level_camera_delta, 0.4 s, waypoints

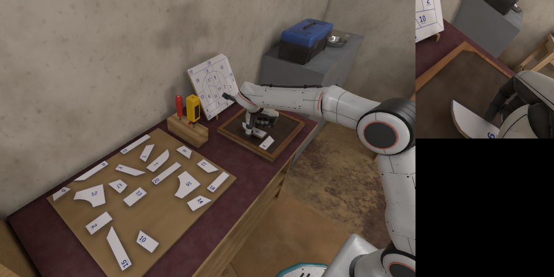R 216 700 820, -1 100 0, 65 1 76, 19, tips 24 38 155, 24 93 157, 9 64 89, -14 60 80, -31 60 72. Base. Camera 744, 1 67 74, 100 -1 0

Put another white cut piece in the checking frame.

R508509501502503502485t501513496i502488495m500500500r500500500l501500500
